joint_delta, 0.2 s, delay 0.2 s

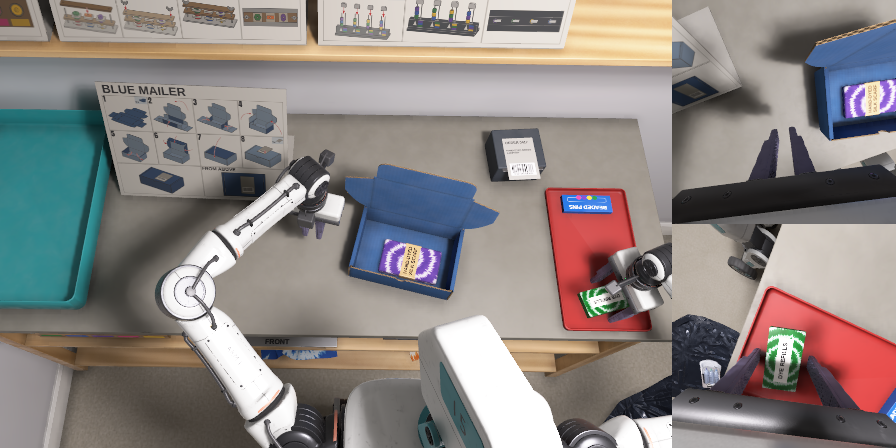R joints 109 81 -112 106 92 -86 -83, 396 -437 817, 0 0 -100, 95 30 0, 86. L joints 125 41 -123 92 116 -82 29, 492 246 921, 0 0 -100, -21 -98 0, 20. Torso joints 258. Base. Camera 8 183 2127, 39 1 -92, 4 -100 1

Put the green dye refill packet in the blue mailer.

R500500500500500500500462 B500500500
